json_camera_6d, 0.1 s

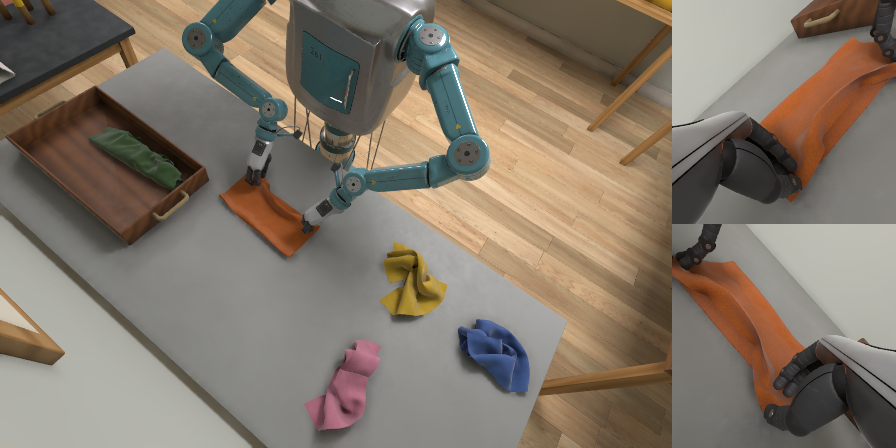R -242 -146 1163, -15 52 84, -43 73 -53, 20, tips 15 31 123, 21 65 125, 4 67 125. L -72 0 1105, -20 37 91, 78 -50 38, 7, tips 15 -36 125, 21 -57 125, 4 -58 125. Base. Camera 1792, 12 -47 -87
{"right": {"position": [-0.242, -0.146, 1.163], "rotation": [0.889, 0.443, -0.118, -0.434, 0.728, -0.530], "gripper": 0.020, "thumb": [0.015, 0.031, 0.123], "index": [0.021, 0.065, 0.125], "middle": [0.004, 0.067, 0.125]}, "left": {"position": [-0.072, 0.000, 1.105], "rotation": [-0.592, -0.785, 0.184, 0.780, -0.500, 0.376], "gripper": 0.007, "thumb": [0.015, -0.036, 0.125], "index": [0.021, -0.057, 0.125], "middle": [0.004, -0.058, 0.125]}, "base": [0.000, 0.000, 0.000]}

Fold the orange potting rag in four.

{"right": {"position": [-0.242, -0.145, 1.165], "rotation": [0.889, 0.443, -0.118, -0.433, 0.727, -0.533], "gripper": 0.006, "thumb": [0.016, 0.040, 0.121], "index": [0.021, 0.059, 0.123], "middle": [0.004, 0.063, 0.123]}, "left": {"position": [-0.072, 0.000, 1.106], "rotation": [-0.591, -0.785, 0.182, 0.781, -0.501, 0.374], "gripper": 0.007, "thumb": [0.015, -0.036, 0.125], "index": [0.021, -0.057, 0.125], "middle": [0.005, -0.060, 0.127]}, "base": [0.000, 0.000, 0.000]}
